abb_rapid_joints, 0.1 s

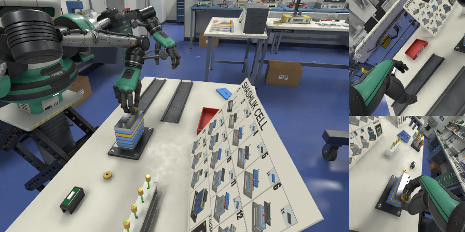R joints 120 -2 -108 87 107 -111 169, 416 24 120, 0 0 -100, 4 -100 0, 23, tips 15 28 124, 24 66 125, 6 65 125, -10 40 66, -22 39 60. L joints 70 102 -47 132 91 -63 24, 414 323 183, 1 -1 -100, -98 20 -1, 77, tips 15 -1 124, 24 -93 126, 6 -93 125, -10 -40 66, -21 -39 60. Torso joints 232. Base. Camera 777 -516 496, -30 78 -54, 93 36 0
T_ROB_R: MoveAbsJ [120.4,-1.6,-107.6,86.8,107.3,-110.9,169.0], vmax, fine, tool0;
T_ROB_R: g_MoveTo 22.5;
T_ROB_R: Set_thumb [14.7,28.1,124.0];
T_ROB_R: Set_index [23.9,66.3,125.2];
T_ROB_R: Set_middle [6.5,65.0,125.2];
T_ROB_R: Set_ring [-9.8,40.2,65.9];
T_ROB_R: Set_little [-21.5,38.8,59.6];
T_ROB_L: MoveAbsJ [69.6,102.0,-46.6,131.5,90.9,-62.7,23.6], vmax, fine, tool0;
T_ROB_L: g_MoveTo 76.8;
T_ROB_L: Set_thumb [15.2,-1.0,124.2];
T_ROB_L: Set_index [23.8,-93.0,125.6];
T_ROB_L: Set_middle [5.8,-92.6,125.3];
T_ROB_L: Set_ring [-9.8,-39.8,66.3];
T_ROB_L: Set_little [-21.5,-39.3,59.9];
Set_torso [231.8];
Set_base [0.0,0.0,0.0];

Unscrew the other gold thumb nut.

T_ROB_R: MoveAbsJ [120.5,-1.3,-107.5,87.5,106.6,-110.7,167.8], vmax, fine, tool0;
T_ROB_R: g_MoveTo 15.5;
T_ROB_R: Set_thumb [14.7,31.0,124.5];
T_ROB_R: Set_index [23.9,61.3,125.2];
T_ROB_R: Set_middle [6.5,60.0,125.2];
T_ROB_R: Set_ring [-9.9,40.1,65.2];
T_ROB_R: Set_little [-21.5,38.6,59.8];
T_ROB_L: g_MoveTo 77.1;
T_ROB_L: Set_thumb [15.3,-0.9,124.2];
T_ROB_L: Set_middle [5.8,-92.4,125.3];
T_ROB_L: Set_ring [-9.8,-39.7,66.3];
T_ROB_L: Set_little [-21.3,-39.3,59.9];
Set_base [-0.1,0.0,0.0];
